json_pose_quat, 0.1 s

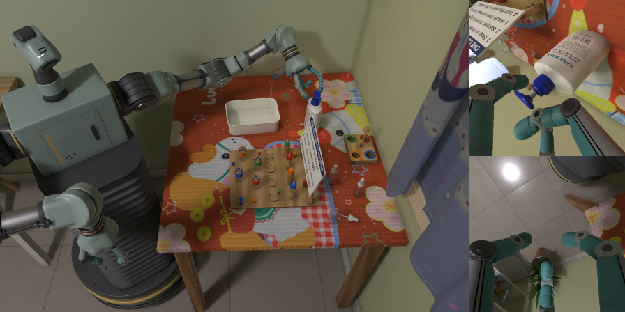R 449 -51 204, 0 0 -100, 0 100 0, 45, tips 0 -31 146, 26 15 146, -26 15 146. L 211 807 155, 79 1 -62, -62 -1 -79, 50, tips 0 -28 102, 30 -18 147, -31 -18 147. Base. Camera 988 20 1102, -55 32 -77, 53 85 -3
{"right": {"position": [0.449, -0.051, 0.204], "rotation": [0.001, 0.000, -1.000, 0.000], "gripper": 0.045, "thumb": [0.000, -0.031, 0.146], "index": [0.026, 0.015, 0.146], "middle": [-0.026, 0.015, 0.146]}, "left": {"position": [0.211, 0.807, 0.155], "rotation": [0.312, -0.642, 0.630, -0.306], "gripper": 0.050, "thumb": [0.000, -0.028, 0.102], "index": [0.030, -0.018, 0.147], "middle": [-0.031, -0.018, 0.147]}, "base": [0.000, 0.000, 0.000]}

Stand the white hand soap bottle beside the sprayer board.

{"right": {"index": [0.027, 0.015, 0.146], "middle": [-0.027, 0.015, 0.146]}, "left": {"position": [0.225, 0.806, 0.138], "thumb": [0.000, -0.028, 0.103], "index": [0.031, -0.018, 0.147]}}
